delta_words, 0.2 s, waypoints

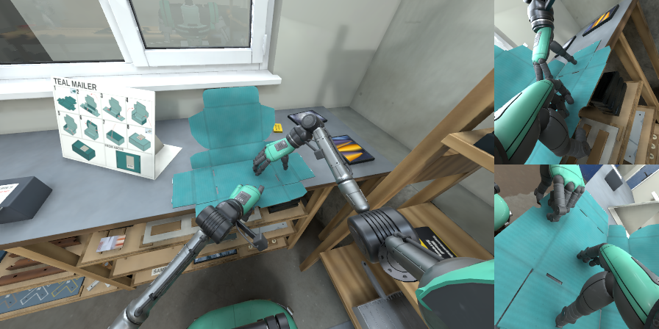R 110 467 433, -4 99 10, -97 -2 -24, 96, tips 15 -13 123, 21 106 124, 5 107 124, -13 106 122, -28 105 102. L 39 490 289, 17 94 29, -50 34 -80, 29, tips 16 -17 107, 16 -77 107, 7 -44 75, -10 -40 66, -22 -39 60. Base. Head -12 36. Camera 1261, 2 71 70, 100 -3 0

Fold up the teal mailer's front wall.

R down 11 tipright 2t500500501i500500500m500500501l500501500 L left 3 up 16 away 9 tipnear 2 ccw 2 tipleft 1 open 1t500500500i500500500m500500500r500500500l500500500 B500500500
